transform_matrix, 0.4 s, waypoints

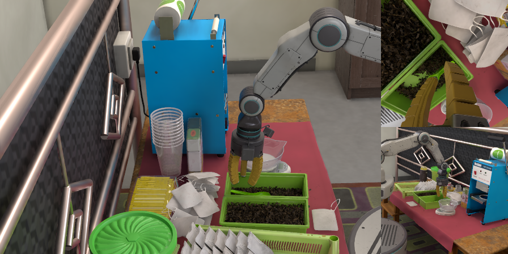R 534 230 74, 10 5 -99, 100 -3 9, 32. Camera -157 1509 1024, 49 -73 -47, -85 -53 -5
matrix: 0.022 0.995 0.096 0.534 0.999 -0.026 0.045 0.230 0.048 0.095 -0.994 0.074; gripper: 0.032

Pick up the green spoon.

matrix: 0.032 0.995 0.096 0.534 0.998 -0.036 0.043 0.229 0.046 0.094 -0.994 0.018; gripper: 0.030
